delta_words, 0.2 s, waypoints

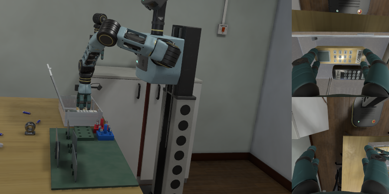R -270 254 2066, 0 100 0, 29 0 -96, 112, tips 19 -66 131, 19 66 131, -19 66 131, -19 -66 131. L -277 488 1706, -1 100 0, 32 0 -95, 108, tips 19 62 131, 19 -62 131, -19 -62 131, -19 62 131. Base. Camera 525, 2 23 97, 99 -10 0

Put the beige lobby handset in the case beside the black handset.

R right 0 tipaway 0t500500500i500500500m500500500r500500500 L right 12 down 2 near 14 tipaway 0t500500500i500500500m500500500r500501500 B500500500
